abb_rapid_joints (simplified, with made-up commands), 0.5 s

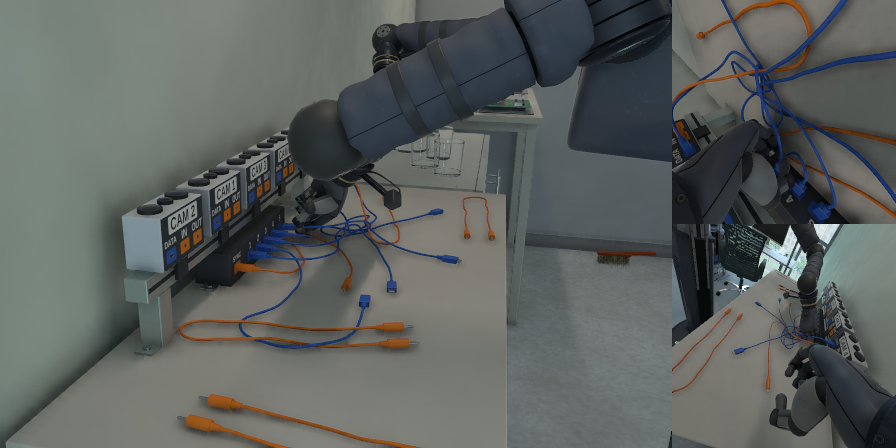R joints 80 34 -83 41 120 -99 -93, 584 -284 145, -17 -3 -98, -26 97 1, 15, tips 17 26 106, 17 69 108, 7 44 74, -10 40 66, -21 39 59. L joints 60 24 -89 94 21 -70 -13, 582 86 18, 56 58 -59, -33 81 49, 0, tips 18 -38 104, 19 -54 107, 6 -45 63, -10 -43 57, -22 -42 52. Torso joints 725. Base. Camera -99 980 397, 52 -79 -31, -83 -55 1
T_ROB_R: MoveAbsJ [80.4,33.9,-82.6,41.1,119.8,-99.2,-93.0], v10, fine, tool0;
T_ROB_R: g_MoveTo 15.4;
T_ROB_R: Set_thumb [17.2,25.8,106.2];
T_ROB_R: Set_index [17.2,68.6,107.6];
T_ROB_R: Set_middle [6.5,43.7,74.1];
T_ROB_R: Set_ring [-9.8,39.9,65.8];
T_ROB_R: Set_little [-21.4,38.7,59.2];
T_ROB_L: MoveAbsJ [59.8,23.9,-88.7,93.7,21.2,-70.2,-12.9], v10, fine, tool0;
T_ROB_L: g_MoveTo 0.0;
T_ROB_L: Set_thumb [18.5,-38.4,104.4];
T_ROB_L: Set_index [18.9,-54.5,106.6];
T_ROB_L: Set_middle [6.4,-45.2,63.2];
T_ROB_L: Set_ring [-9.8,-43.0,56.6];
T_ROB_L: Set_little [-21.7,-41.7,51.6];
Set_torso [724.5];
Set_base [0.0,0.0,0.0];

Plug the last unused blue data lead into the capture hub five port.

T_ROB_R: MoveAbsJ [80.4,33.1,-82.7,39.6,119.7,-99.5,-93.5], v20, fine, tool0;
T_ROB_R: g_MoveTo 15.6;
T_ROB_R: Set_thumb [17.2,25.2,106.9];
T_ROB_R: Set_index [17.0,68.5,107.3];
T_ROB_R: Set_middle [6.5,43.7,74.2];
T_ROB_R: Set_ring [-9.8,39.8,65.7];
T_ROB_R: Set_little [-21.3,38.8,58.9];
T_ROB_L: MoveAbsJ [60.3,24.2,-88.2,91.5,21.9,-68.4,-14.3], v30, fine, tool0;
T_ROB_L: Set_thumb [19.0,-45.8,102.3];
T_ROB_L: Set_index [20.5,-46.9,103.4];
T_ROB_L: Set_middle [6.3,-44.9,63.4];
T_ROB_L: Set_ring [-9.9,-42.8,57.2];
T_ROB_L: Set_little [-21.4,-41.7,51.6];
Set_base [0.2,0.0,0.0];
